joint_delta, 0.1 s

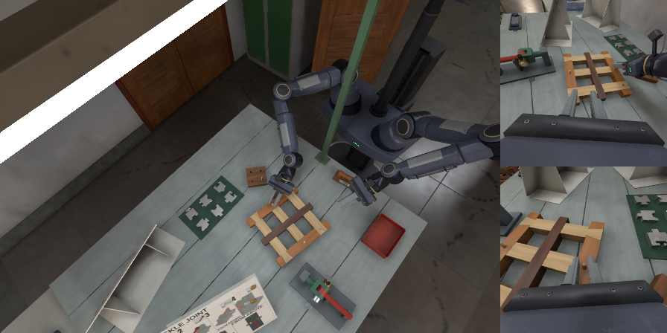R joints 12 82 51 77 47 -42 72, 698 35 60, 74 26 -63, 33 -94 0, 16. L joints 63 28 56 128 21 -18 111, 507 247 181, 79 -21 -57, -26 -97 0, 24. Torso joints 574. Base. Camera 953 365 1251, -21 -41 -89, -80 60 -8

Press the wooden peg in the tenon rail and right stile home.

R497486504506518495492500 B500500500
